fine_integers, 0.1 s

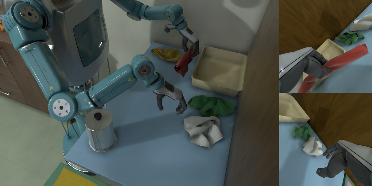R 544 -166 972, 0 -1 -100, 98 21 0, 47, tips 15 16 124, 21 78 125, 4 78 125. L 527 284 937, 4 -1 -100, -100 9 -4, 0, tips 16 -42 122, 22 -56 125, 4 -56 124. Base. Camera 637 -713 1582, -26 67 -70, 93 37 0
54396,-16581,97228,19756,24398,-84,4655,1495,1619,12413,2111,7762,12532,379,7786,12536,52662,28429,93727,-21079,23003,-462,0,1567,-4213,12212,2152,-5571,12456,441,-5582,12353,0,0,0

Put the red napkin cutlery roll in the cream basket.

54371,-16582,97248,19755,24397,-80,4663,1508,1591,12414,2105,7730,12530,383,7794,12532,52663,28416,93781,-21078,23002,-467,0,1663,-5394,11722,2049,-4661,12107,451,-5347,12243,914,0,0
